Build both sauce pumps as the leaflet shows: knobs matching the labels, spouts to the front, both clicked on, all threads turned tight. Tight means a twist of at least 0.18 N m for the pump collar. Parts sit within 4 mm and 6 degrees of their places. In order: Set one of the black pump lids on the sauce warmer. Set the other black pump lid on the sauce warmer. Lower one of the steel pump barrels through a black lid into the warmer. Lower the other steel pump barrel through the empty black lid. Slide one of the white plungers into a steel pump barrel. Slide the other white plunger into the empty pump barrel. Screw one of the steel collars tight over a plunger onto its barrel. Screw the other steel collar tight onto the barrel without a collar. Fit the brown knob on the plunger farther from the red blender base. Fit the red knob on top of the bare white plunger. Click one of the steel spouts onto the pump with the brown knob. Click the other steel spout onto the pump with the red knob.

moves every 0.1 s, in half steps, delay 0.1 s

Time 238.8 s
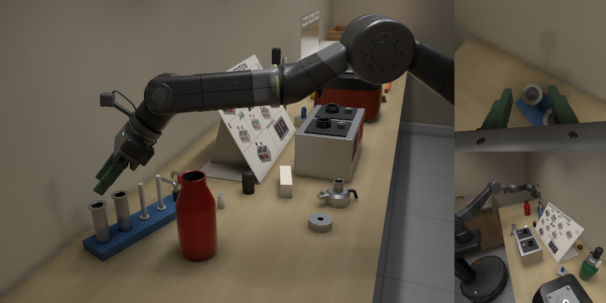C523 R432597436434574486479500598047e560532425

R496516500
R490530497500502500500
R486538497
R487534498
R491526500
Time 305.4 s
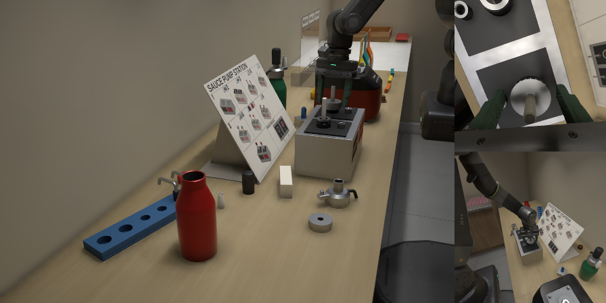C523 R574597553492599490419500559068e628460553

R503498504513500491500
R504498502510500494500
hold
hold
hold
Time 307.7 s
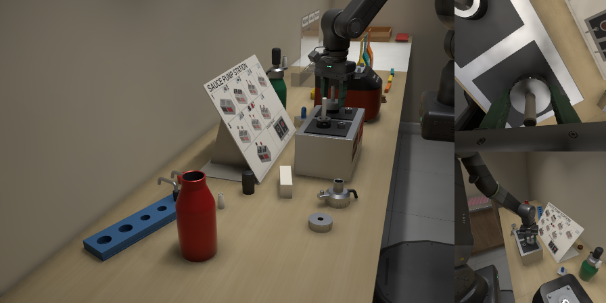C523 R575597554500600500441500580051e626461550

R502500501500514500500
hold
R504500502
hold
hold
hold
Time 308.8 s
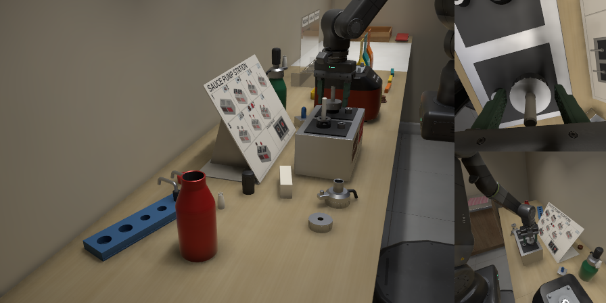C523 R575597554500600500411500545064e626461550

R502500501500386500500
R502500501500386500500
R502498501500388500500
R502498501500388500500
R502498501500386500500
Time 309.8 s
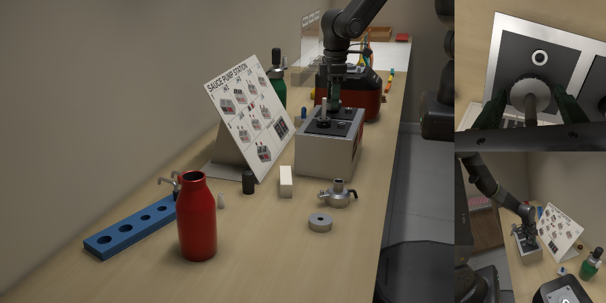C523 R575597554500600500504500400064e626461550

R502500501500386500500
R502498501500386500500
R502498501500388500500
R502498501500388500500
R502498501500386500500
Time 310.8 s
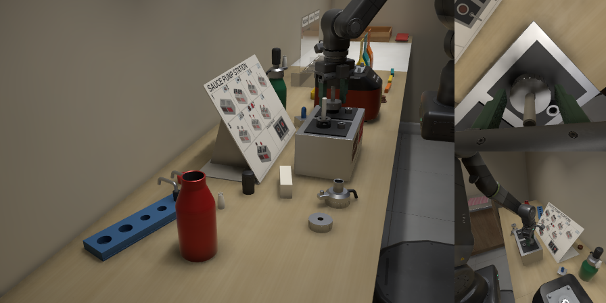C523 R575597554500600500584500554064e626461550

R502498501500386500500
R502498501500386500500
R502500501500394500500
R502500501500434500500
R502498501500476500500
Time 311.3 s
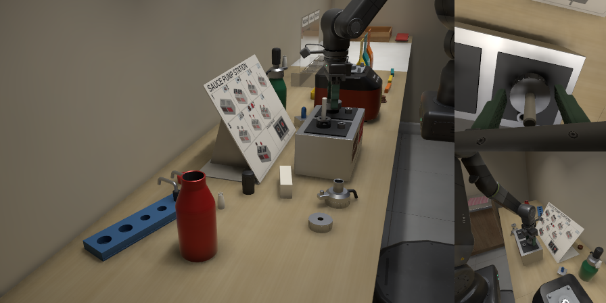C523 R575597554500600500502500600064e626461550

R502498501
R502498501499500502460
R502500501499500502460
R502498501500500500460
hold
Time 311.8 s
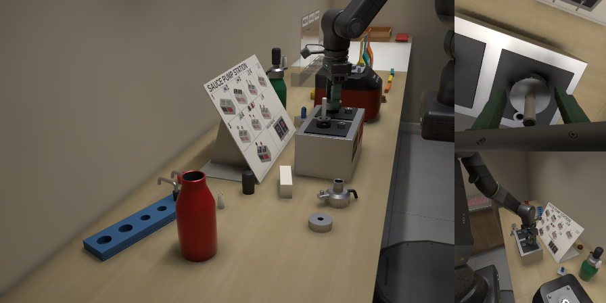C523 R575597554500600500498500600058e626461550

R502498501500500500460
R502498501500500500490
R502498501500500500490
R502498501500500500490
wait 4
R502498501500546500500
R502498501500592500500
R503498499500612500500
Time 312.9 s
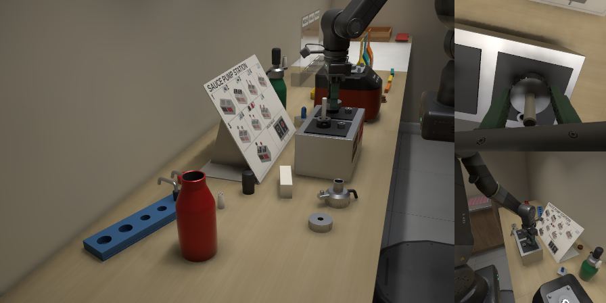C523 R575597554500600500520500598051e626461550

R503500499500614500500
R502500501500614500500
R502498501500614500500
R502500501500614500500
R502500501500612500500
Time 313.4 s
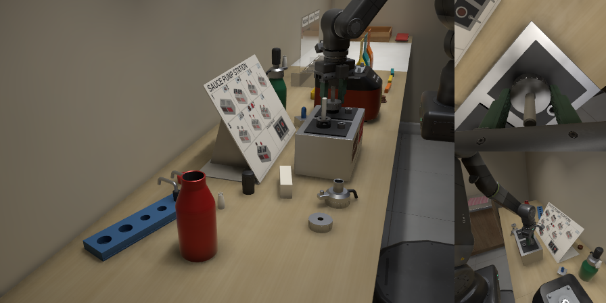C523 R575597554500600500595500532051e626461550

R502500501500612500500
R502500501500614500500
R502500501499614502500
R502500501499614502500
R502500501500614500500
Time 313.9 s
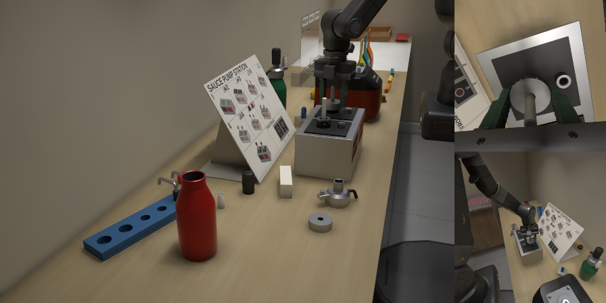C523 R575597554500600500576500434051e626461550

R502500501500612500500
R502500501500612500500
R502500501500614500500
R502500501500614500500
R502500501500614500500
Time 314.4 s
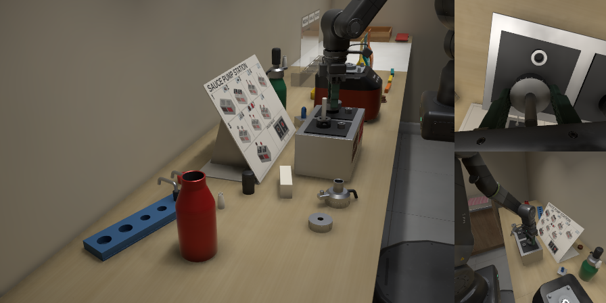C523 R575597554500600500471500404051e626461550

R502500501500614500500
R502500501500612500500
R502500501500612500500
R502500501500614500500
R502500501500614500500
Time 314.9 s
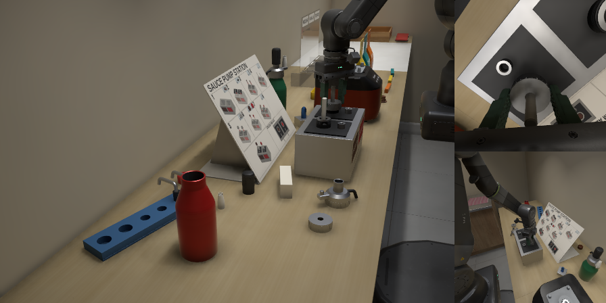C523 R575597554500600500403500476051e626461550

R502500501500614500500
R502500501500614500500
R502500501500612500500
R502500501500612500500
R502500501500606500513
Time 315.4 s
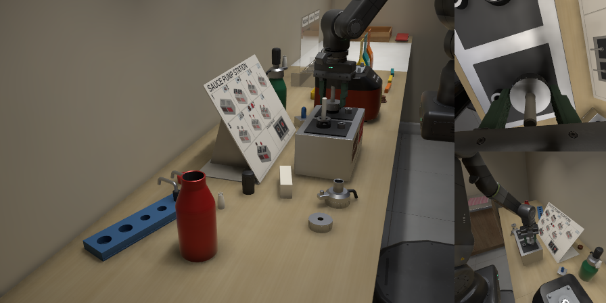C523 R575597554500600500423500564051e626462550

R502500501500568500500
R502500501500526500500
hold
hold
hold
hold
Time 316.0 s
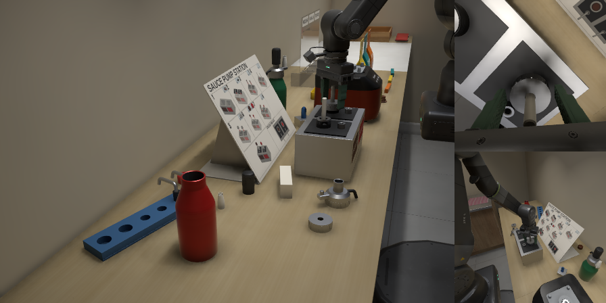C523 R575598554500600500455500589064e625462550

hold
R502498501500454500500
R502498501500406500500
R502498501500388500500
R502498501500388500500
R502498501500386500500
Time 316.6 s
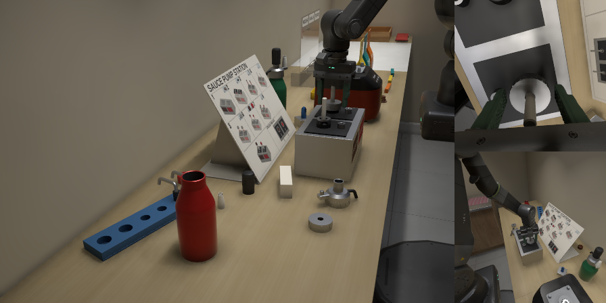C523 R575597554500600500407500536064e626462550

R502500501500386500500
R502500501500386500500
R504500502500386500500
R504498502500386500500
R502498501500388500500
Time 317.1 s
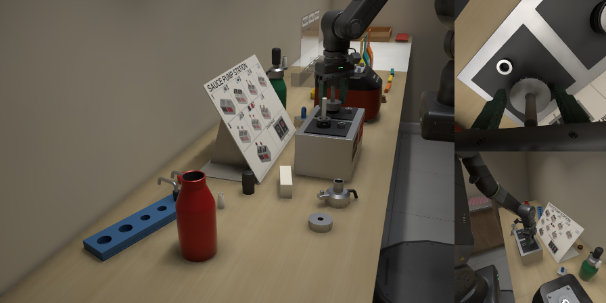C523 R575597554500600500423500436064e626461550

R502498501500388500500
R502500501500386500500
R502500501500386500500
R502500501500388500500
R502498501500388500500
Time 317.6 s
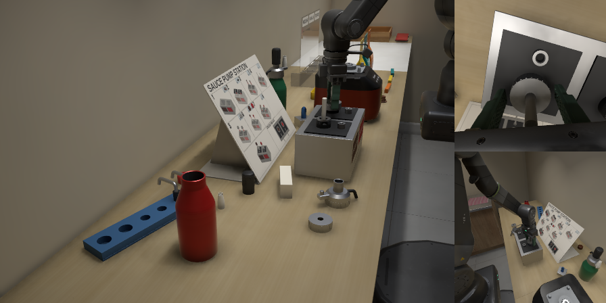C523 R575598554500600500505500400064e626462550

R502498501500386500500
R502498501500386500500
R502500501500386500500
R502500501502386501500
R502498501502386501500
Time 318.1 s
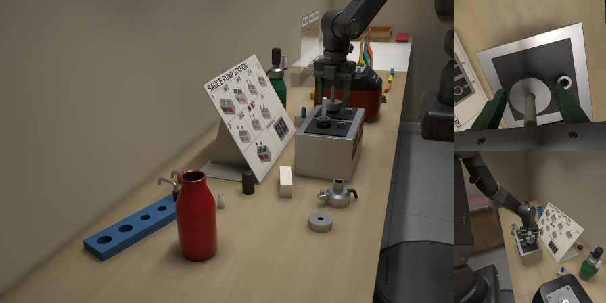C523 R575598554500600500589500454064e626462550

R502498501500388500500
R502498501500388500500
R502500501500386500500
R502498501500386500500
R502498501500388500500
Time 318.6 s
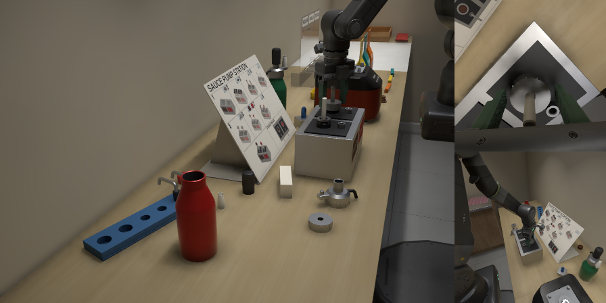C523 R575598554500600500584500554064e626462550

R502498501500388500500
R502500501500386500500
R502500501500394500500
R502500501500432500500
hold
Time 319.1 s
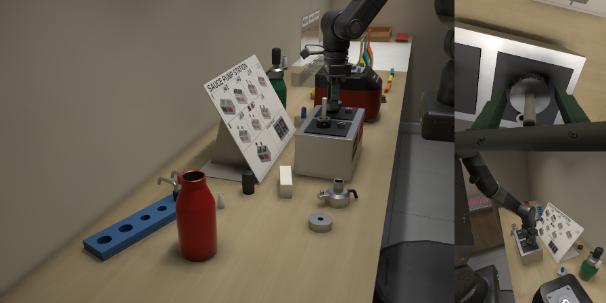C523 R575598554500600500502500600064e626462550

R502498501
R502498501499500502460
R502498501499500502460
R502498501500500500460
R502498501500500500460
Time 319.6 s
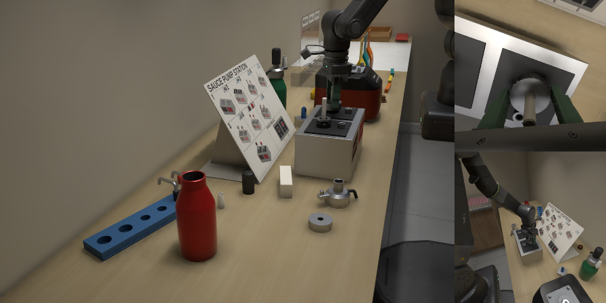C523 R575597554499600500497500600051e626461550

R502498501500500500490
R502498501500500500490
R502498501500500500490
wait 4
R502498501500548500500
R502498501500594500500
R502498501500612500500
R502498501500612500500
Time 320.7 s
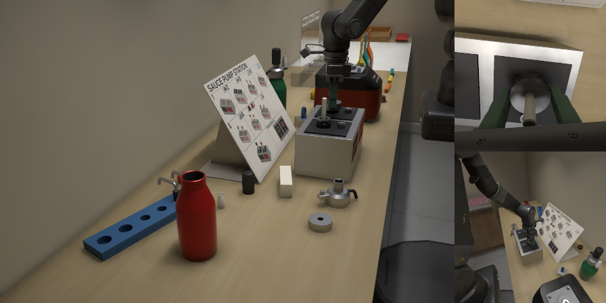C523 R575597554500600500539500592051e626462550

R503498499500614500500
R503498499500614500500
R502498501500612500500
R502500501499612502500
R502500501499614502500
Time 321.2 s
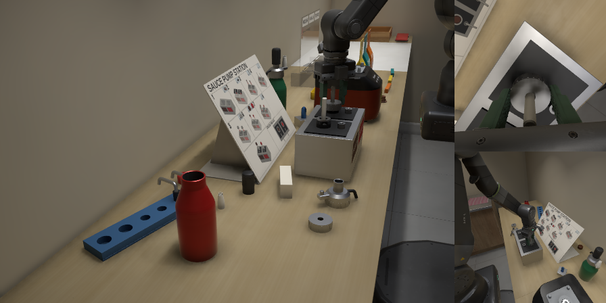C523 R575598554500600500599500513051e626462550

R502500501500614500500
R502500501499614502500
R502500501499614502500
R502500501500614500500
R502500501500614500500
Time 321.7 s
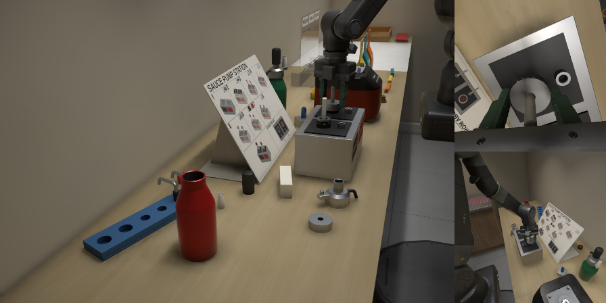C523 R575598554500600500561500420051e625462550

R502500501500614500500
R502500501500612500500
R502500501500612500500
R502500501500614500500
R502500501500614500500
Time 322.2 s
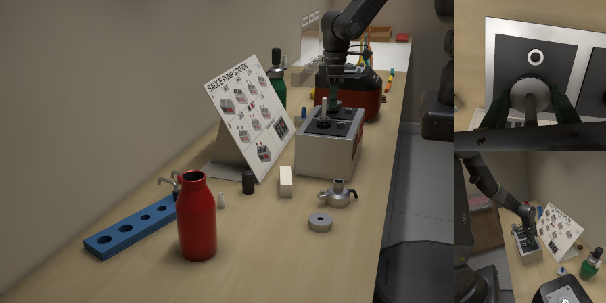C523 R575598554500600500462500407051e625462550

R502500501500614500500
R502500501500614500500
R502500501500614500500
R502500501500612500500
R502500501500612500500
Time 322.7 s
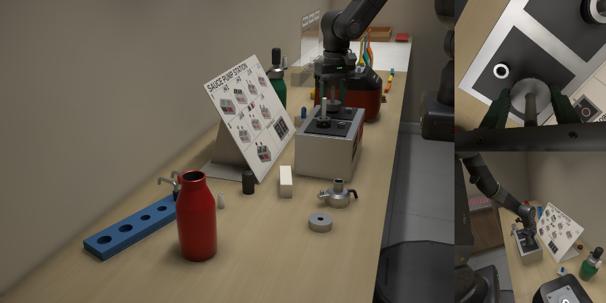C523 R575598554500600500401500487051e625462550

R502500501500614500500
R502500501500614500500
R502500501500614500500
R502500501500606500513
R502500501500568500500
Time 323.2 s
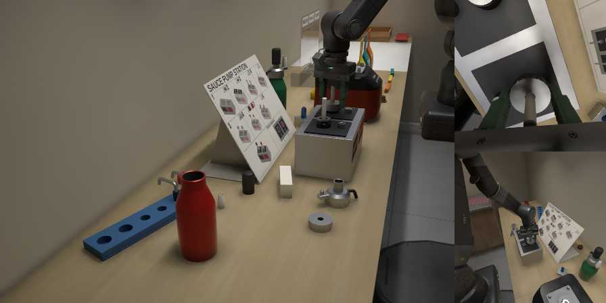C523 R575598554500600500431500572051e625462550

hold
hold
hold
hold
R502498501500454500500
R502498501500408500500
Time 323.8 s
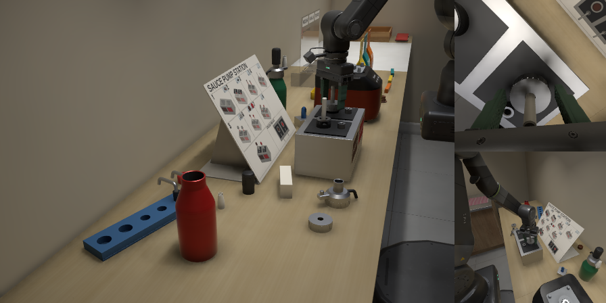C523 R575598554500600500455500589064e625462550

R502498501500388500500
R502498501500386500500
R502498501500386500500
R502500501500388500500
R502500501500388500500
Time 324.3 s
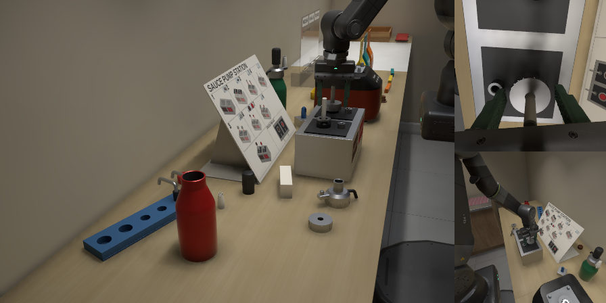C523 R575598554500600500401500515064e625462550

R504500502500386500500
R504498502500386500500
R502498501500386500500
R502498501500386500500
R502500501500388500500
